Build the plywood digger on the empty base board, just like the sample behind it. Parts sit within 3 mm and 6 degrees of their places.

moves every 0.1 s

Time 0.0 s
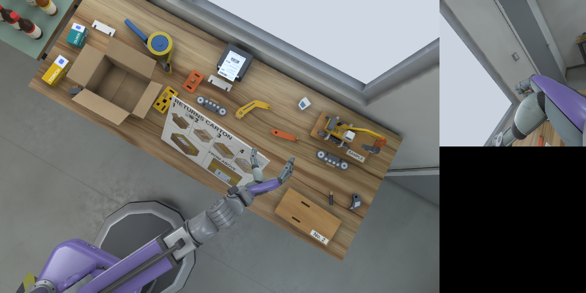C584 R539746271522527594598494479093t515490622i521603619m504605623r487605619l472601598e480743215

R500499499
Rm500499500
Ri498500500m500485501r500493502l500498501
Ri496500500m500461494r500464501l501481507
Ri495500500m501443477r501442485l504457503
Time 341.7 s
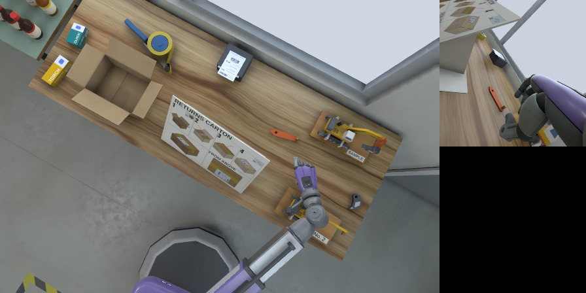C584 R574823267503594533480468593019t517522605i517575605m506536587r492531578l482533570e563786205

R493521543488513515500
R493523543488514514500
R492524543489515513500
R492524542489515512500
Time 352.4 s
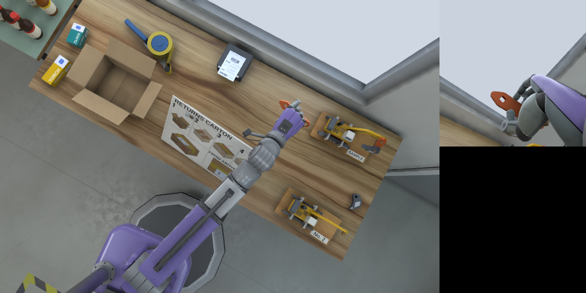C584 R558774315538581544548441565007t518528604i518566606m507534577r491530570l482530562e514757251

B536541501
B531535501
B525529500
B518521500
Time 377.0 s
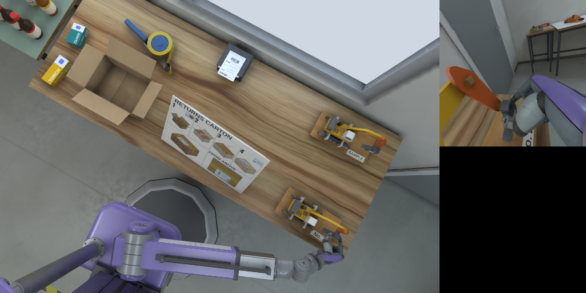C584 R614832196535562570585510449009t515526621i515566623m507533570r492528564l483531557e546800177

R502499505
R502499505
R502499505
R502499505
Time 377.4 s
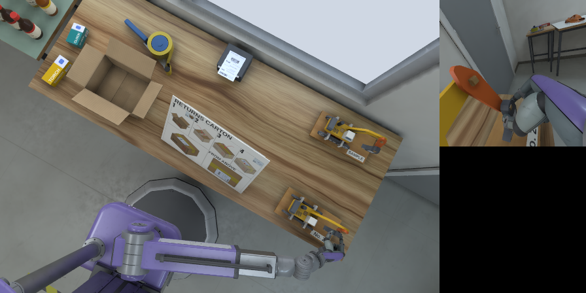C584 R615832198535562570585509449009t515526621i515566623m507533570r492528564l483531557e547800178

R502500504
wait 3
Rt501506499i501493499r500500499l501500500
Rt499500500i500499500r500500501l500500501
Rt500499500i500501500r499500500l500500501
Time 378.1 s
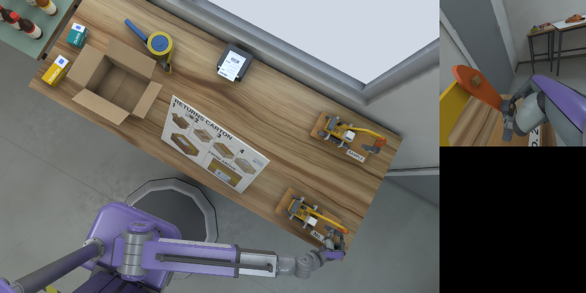C584 R616832199535562570585509449010t515525622i515567623m507533570r492528565l483531557e548801179

Rr500500499l500500501
Rt500499500i500501500r500500499l501500500
Ri500501500l501500500
Rt500495500i500505500m500500501r500500501
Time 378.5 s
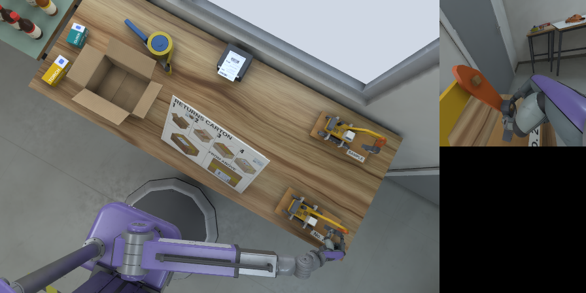C584 R616832199535562570585510449013t515523622i515569623m507533570r492528565l483531557e548801179

Ri500506500m500502505r500501506l500500502
Rt501497500m500501510l500500509
Rm500500509r500502509l500501507
Rm499502509r500501504l500501506
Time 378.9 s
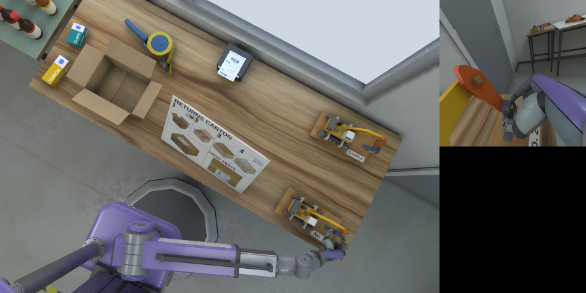C584 R616832199535562570585509449020t515519622i515575623m507533580r492530573l483531564e548801179

Rm499502507r500501503
Rm500502504r499501504l500501506
Rm500501503r499501503l500500504
Rr500501502l500500504
R499498500l500501502
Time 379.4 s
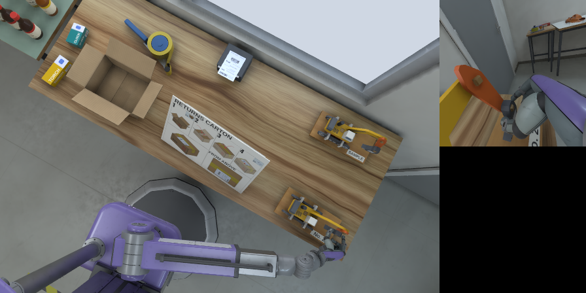C584 R616832199535562570585509449021t515519622i515575623m506536586r491531578l482532569e548801179

R497495497
R495492493t500498500i500503500
R493489488t500495500i500506500
R492486485t500492501i500509500
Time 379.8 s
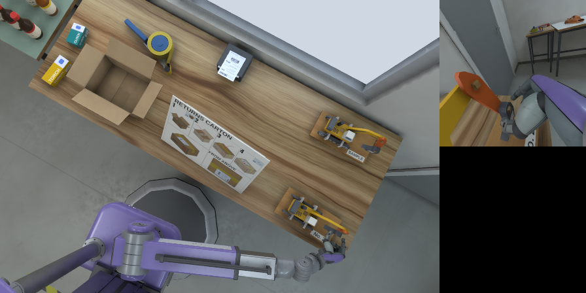C584 R614830196536562570585509449024t515518622i515577623m506536587r492531578l482532570e546798177

R489480482499501500500t500490500i500510499
R486472480t500489500i500511499
R483464480500500501500t500488500i500511498
R482459483
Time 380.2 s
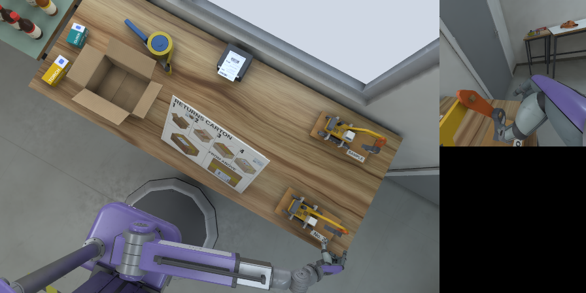C584 R609819188536562570585510448044t515505622i515591622m506536587r492531578l482532570e541789170

R483460485
R485464488500499500500
R489473491
R493482494500500499500
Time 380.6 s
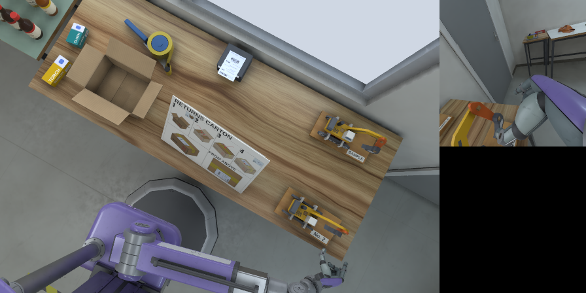C584 R603804182535562570585510448050t515500622i515595621m506536587r492531578l482532570e536777166

R496491497
hold
hold
hold
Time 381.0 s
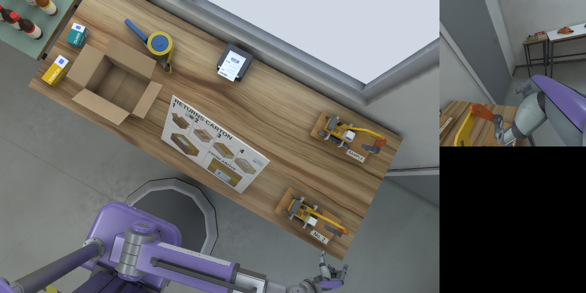C584 R602802182536562570585509448050t515500622i515595621m506536587r492531578l482532570e535775165

hold
hold
hold
hold
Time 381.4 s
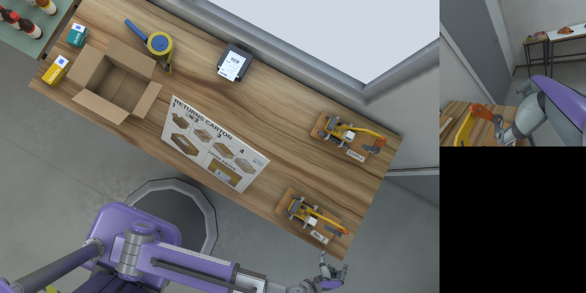C584 R602802182536562570585509448050t515500622i515595621m506536587r492531578l482532570e535776165

hold
hold
hold
hold
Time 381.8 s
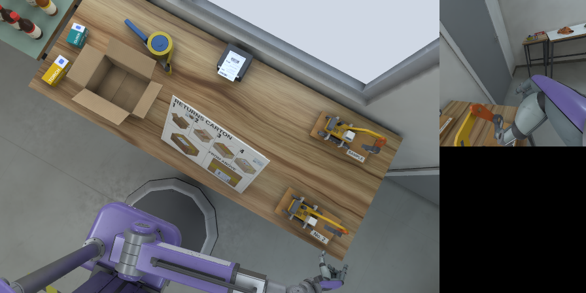C584 R602802182536562570585509448050t515500622i515595621m506536587r492531578l482532570e535776165

done
